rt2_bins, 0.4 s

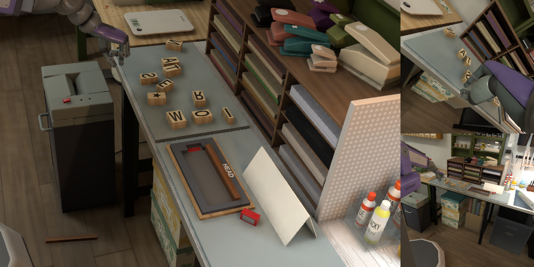R 632 17 829, 4 -15 -99, 98 -16 7, 0, tips 16 40 122, 16 60 122, 6 36 86, -9 31 78, -18 32 70. Base. Camera 138 -1210 1613, 43 66 -61, 87 -49 8

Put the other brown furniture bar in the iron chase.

0 127 128 129 128 128 128 255 128 128 128 128 127 128 128 128 128 128 128 128 128 128 128 67 127 128
